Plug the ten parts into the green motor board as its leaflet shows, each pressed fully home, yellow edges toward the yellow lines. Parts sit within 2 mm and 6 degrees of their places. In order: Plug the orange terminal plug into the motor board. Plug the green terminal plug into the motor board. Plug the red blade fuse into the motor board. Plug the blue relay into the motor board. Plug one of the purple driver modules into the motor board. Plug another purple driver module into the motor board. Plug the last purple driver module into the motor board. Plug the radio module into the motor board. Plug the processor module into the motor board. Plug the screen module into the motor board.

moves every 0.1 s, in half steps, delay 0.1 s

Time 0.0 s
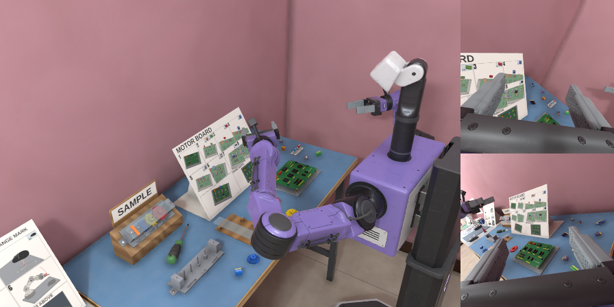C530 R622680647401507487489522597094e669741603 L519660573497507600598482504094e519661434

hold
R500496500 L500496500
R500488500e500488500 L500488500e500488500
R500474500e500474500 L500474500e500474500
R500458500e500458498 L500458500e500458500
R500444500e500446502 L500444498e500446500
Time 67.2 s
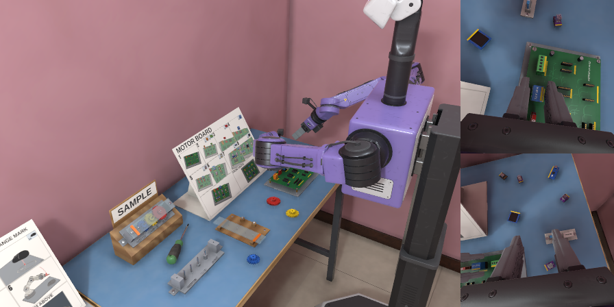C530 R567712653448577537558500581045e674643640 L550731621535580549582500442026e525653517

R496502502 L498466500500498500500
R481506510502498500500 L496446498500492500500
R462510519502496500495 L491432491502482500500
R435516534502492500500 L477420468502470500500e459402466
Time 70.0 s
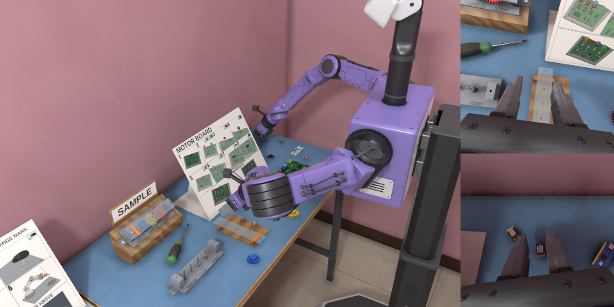C530 R514731679440576525539500592028e596629634 L488712524449577539559499580045e517628429

hold
hold
hold
R500514498500504500497
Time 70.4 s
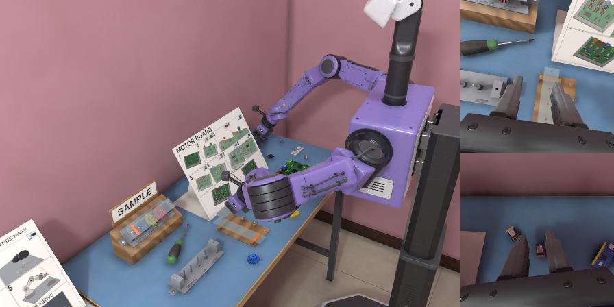C530 R514731679440576525539500592028e596629634 L487712522448577537557500582045e517629429

R502528500500508500500
R504534500500508500497
R504528504
R502516504500502502497
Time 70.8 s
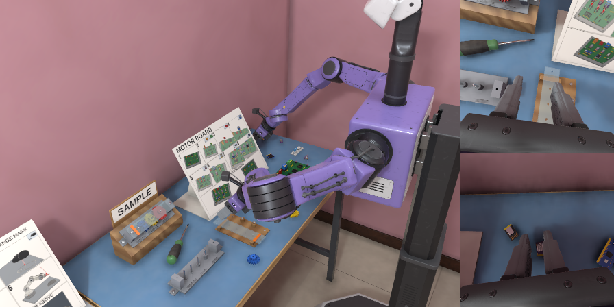C530 R514735678441576527541500591022e599633636 L487713522448577537557500582045e517629429

hold
R500502498500500500497
hold
R502500500500500500497
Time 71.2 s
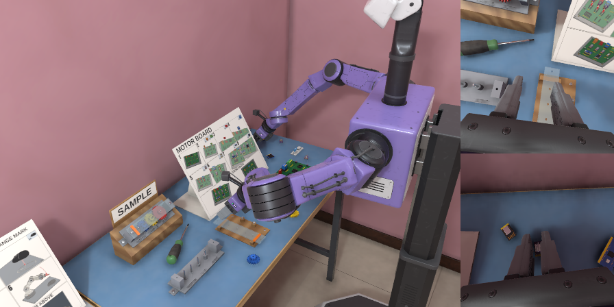C530 R514736679441576527542500591016e601636637 L487713522448577537557500582045e517629429

hold
R500500500500500500497
R500500500
R500500500500500500497
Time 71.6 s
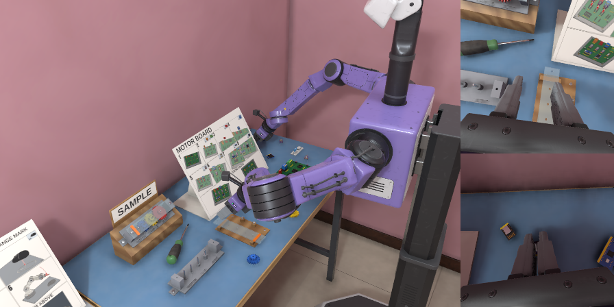C530 R515736679441576527542500591010e601636637 L487713522448577537557500582045e517629429

hold
hold
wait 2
R500476498
R503452494500502500500
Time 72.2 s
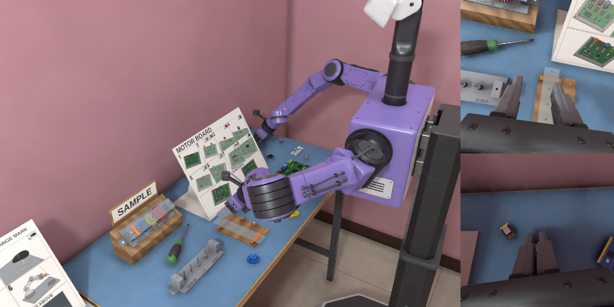C530 R515736679441576527542500591008e601635637 L487713522448577537557500582045e517629429

R510420479500504500500
R520404456500506500500
R531406425500506500500
R537418401500506500500
